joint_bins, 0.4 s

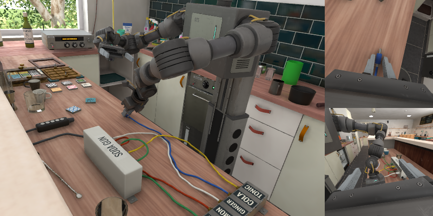R joints 44 46 -37 107 -51 38 -137, 472 -126 276, -12 99 -7, 97 13 20, 110. L joints 83 9 -120 105 -26 -26 -77, 452 -68 23, 20 -53 -82, -94 -35 0, 22. Torso joints 848. Camera 775 854 526, -44 -79 -43, -89 45 9

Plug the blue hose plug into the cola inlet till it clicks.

128 128 128 128 128 128 128 255 126 129 128 127 131 127 126 52 128
